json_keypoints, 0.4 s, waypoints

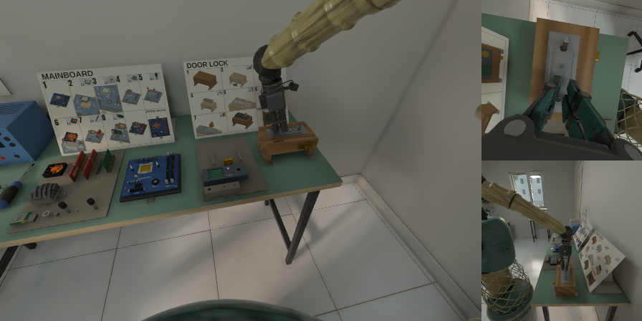R 790 -21 914, 4 -26 -97, -98 -21 1, 14. Camera 132 13 1343, 73 12 -68, 16 -99 0
{"arm": {"points": [785.2, 10.2, 1030.2, 806.7, -17.2, 914.2, 773.8, -24.1, 914.6]}}

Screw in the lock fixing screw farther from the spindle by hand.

{"arm": {"points": [773.9, 1.3, 1030.4, 807.7, 4.1, 914.1, 794.4, -26.8, 914.4]}}
